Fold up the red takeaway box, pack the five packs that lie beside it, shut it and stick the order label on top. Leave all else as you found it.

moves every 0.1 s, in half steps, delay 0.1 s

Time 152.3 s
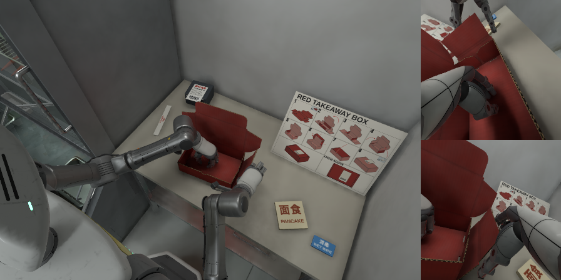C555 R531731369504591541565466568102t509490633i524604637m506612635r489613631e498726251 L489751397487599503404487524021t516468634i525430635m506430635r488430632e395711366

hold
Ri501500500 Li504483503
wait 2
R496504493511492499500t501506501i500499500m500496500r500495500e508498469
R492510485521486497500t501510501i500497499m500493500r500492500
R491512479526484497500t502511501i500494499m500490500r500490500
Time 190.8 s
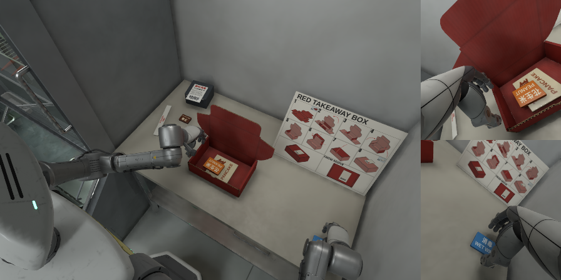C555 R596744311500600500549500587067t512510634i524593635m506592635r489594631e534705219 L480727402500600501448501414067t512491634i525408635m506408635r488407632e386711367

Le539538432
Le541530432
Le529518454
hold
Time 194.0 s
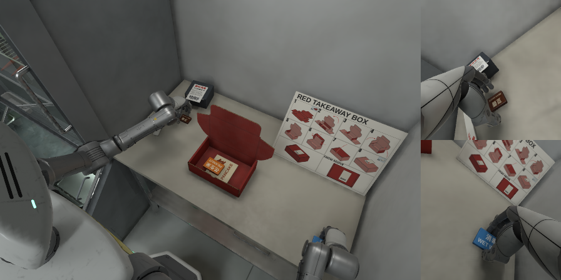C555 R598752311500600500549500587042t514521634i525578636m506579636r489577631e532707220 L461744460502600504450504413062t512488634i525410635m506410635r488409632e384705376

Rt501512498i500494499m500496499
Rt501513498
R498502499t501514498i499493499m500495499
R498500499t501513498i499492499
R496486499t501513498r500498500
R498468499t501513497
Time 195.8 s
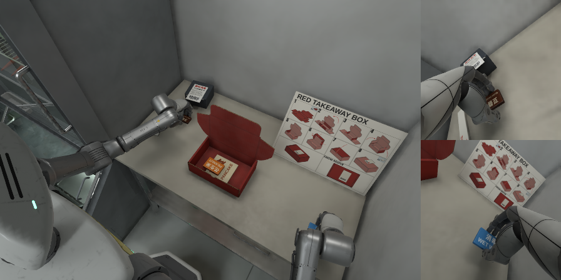C555 R586731321500600500550500587040t514522634i525578636m507578635r489576631e536706225 L463751462502600504451504413042t514479634i525420636m506420635r489420632e388705376

R423464564t501513498 Lt502490500i500497500m500497500r500506500
R417478569t501513498e486526569 Lt500500499i499502500m500501500r500501499
R417488571500502500500t501513498 L495510497498498499500t500498499i499508499m500505500r500502499
R417494571t501513498 Lt500497498m500505499
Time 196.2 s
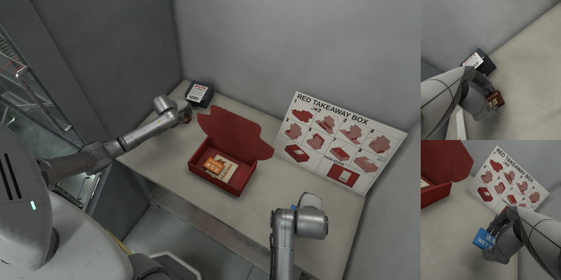C555 R569724335500600500550500586040t514522634i525578636m507578635r489576631e533711239 L463751463502600505451505413036t515473634i525421636m506420635r488425631e388705376

R417498569t501513498 L495508497t500493498i500509498m500505499r501500500
R415498568t501513498 Lt500491498
R418498567t501513498 L495506495t500490498
R418498567t501513498 L493492494t500491499i499508499r500500501
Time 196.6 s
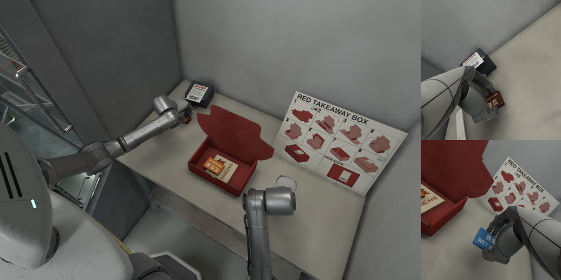C555 R551724350500600500551500586040t514522634i525578636m507578635r489576631e527716254 L463752463502600505451505413035t515474633i525423635m507422635r489426631e388705375

R417498569502500501500t501513497 L492474492t500491499
R417498569502502501500t501513497 L491446489t500493499i499505499m500502500
R416498566t501513498 L492430485t500497500i500503500m500504500r500502500e481490516
R416500564t501513498 L495450488t499498500i500503500m500504500
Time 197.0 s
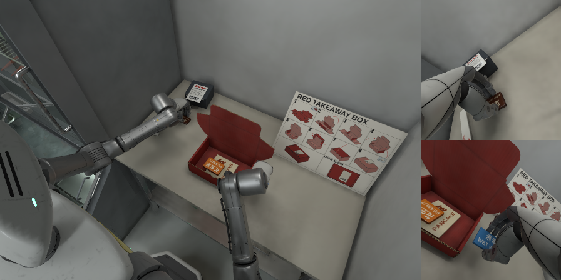C555 R534724366500600500552500585040t514522634i525578636m507578635r489576631e519718269 L462744461502600504452505413023t516467633i524430634m507425635r489426632e384704376

R421504564t501513498e468496566 Lt499504501i500498501m500501500
R452504541t501513498e483494541 L501496498t500501501i500500501m500502500r500503500
R484502512t501513498e496496515 Lt499502500i500499500m500500501
Rt501513498e501498502 Lt500495499i500503499m500502500
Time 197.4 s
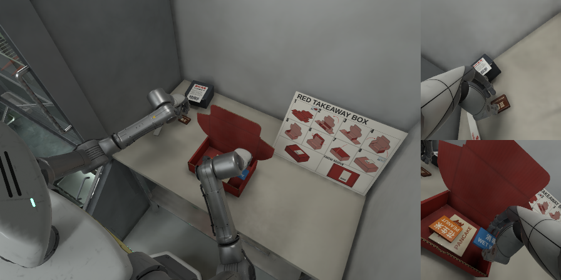C555 R520725377500600500552500585040t514522634i525578636m507578635r489576631e514717278 L461740460502600503452504413023t515468634i525430635m507429635r489429632e384704377

Rt501513498 Lt500500501i500501500
R490500506t501513498e506496510 L500502500500502500500t499505501i500496501m500497500r499495500
R460512533t501513498e509488527 L504514507495506503500t498510501i500491501m500493500r499492500
R433522555t501513497e514478547 L507522512493508504500t498511500i500489500m500490500r500490500
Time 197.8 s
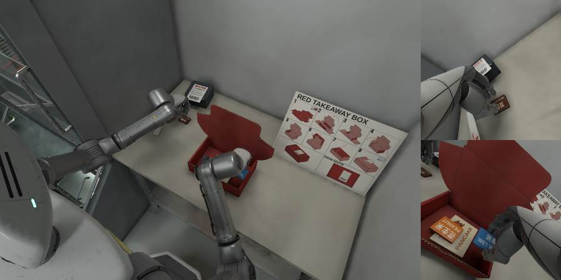C555 R519726378500600501552499585040t514522634i525578636m507578635r489576631e515716280 L462741460502600503450504413026t515470634i525429636m507427635r489427631e384703378

R423528562500502500500t501513497e508474556 L506514508t498511500i500489500m500490500r500490500
R430534554t501513498e505476551 L502502501t498510500i500490500m500490500r500489500
R452552533t501513498e500490525 Lt498510500i500490500m500490500r500490500
R475566514t501513498e508496502
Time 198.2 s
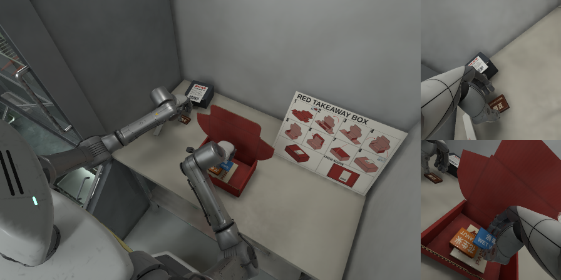C555 R504733391501600500553500585040t514522634i525578636m507578635r489576631e516712290 L463744462500600500448500415053t513484635i525414636m507414635r488414632e386702379

R493560502t501513498e518494495
R501542498t501513498e514496493 Lt500501499
R501522498t501513498
Rt501513498
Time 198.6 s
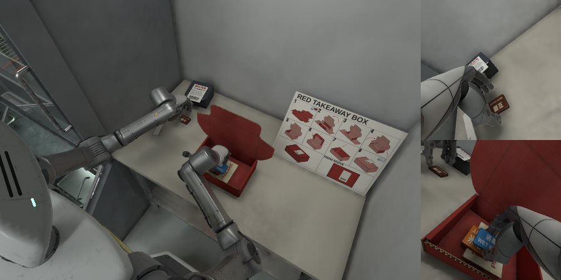C555 R502745392500600500553500585040t514522634i525578636m507578635r489576631e518712288 L463744462500600500448500415063t512489634i525409636m507409635r489409632e386702379

Rt501513498
Rt501513497
Rt501513497
Rt501513498
Rt501513498 L501498496
Rt501513498
Rt501513498
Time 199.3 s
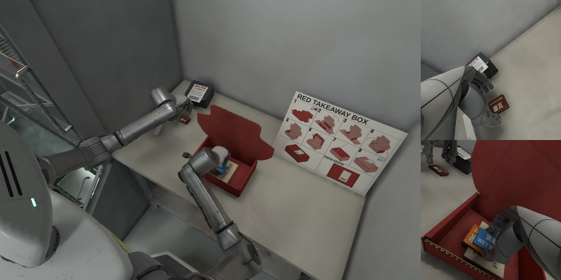C555 R502745392500600500553500585040t514521634i525577636m507578635r489576631e518712288 L463744462500600500448500415063t512489634i525409636m507409635r489409632e386702379

Rt501513498
Rt501513498
Rt501512498i500494498m500496499 L501498498t500499500m500501500r500501500
Rt500505499i500497499m500498499 L501514498499502502500t501495500i500504500m500504500r500504500
Rt500499500i500500501m500501500r500501500 L500538500t501492501i500507500m500508500r500508500
Ri500501500 L499542502t502490501i500510500m500510500r500510500
R501498498m500501500r500501500 L498530499t502489500i500510500m500510500r500510500
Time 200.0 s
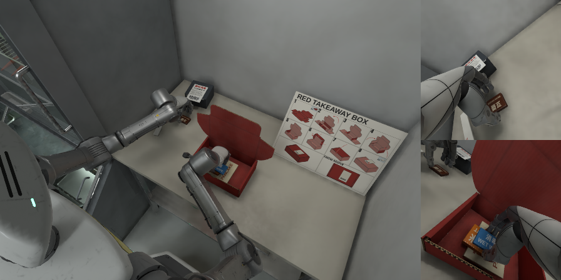C555 R502745392500600500553500585043t514520634i525579636m507579635r489576631e519712288 L463749462499600499447499415051t513483634i525415636m507415635r489415632e387702379

R501478496t500499500i500501500m500501500r500502500 L499516498t502490500i500511500m500510500r500510500
R501452496i500502500m500502500r500503500 Lt502490500i500511500m500510500r500506500
R501434498t499495500i500506500m500506500r500507500 Lt500498499i500501499m500500499r500501500
R501432498t499494500i500508500m500507500r500509500 Lt500492498i500502499m500499499r500502499
